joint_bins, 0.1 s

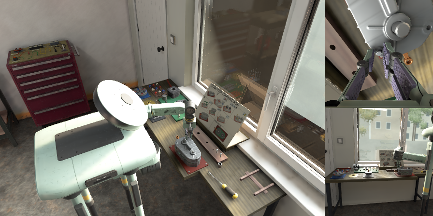R joints -87 97 81 115 80 96 88, 607 210 100, 0 0 -100, -89 46 0, 18. Torso joints 587. Base. Camera -6 -764 1209, 32 73 -60, 90 -43 -4

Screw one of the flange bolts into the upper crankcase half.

128 131 130 128 126 125 84 38 128 128 128 128
